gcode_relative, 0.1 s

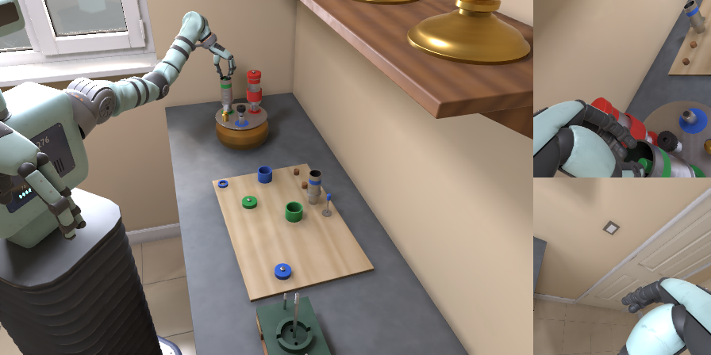R 496 -261 632, 0 0 -100, 100 0 0, 81, tips 13 -10 103, 18 89 104, 3 90 105. L 95 805 275, 0 0 -100, -95 -30 0, 15, tips 13 -26 105, 21 -53 106, 5 -53 106. Base. Camera 841 -446 920, -33 71 -62, 91 42 0

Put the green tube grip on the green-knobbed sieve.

T2 G91 G1 X1.2 Y-2.7 Z3.0
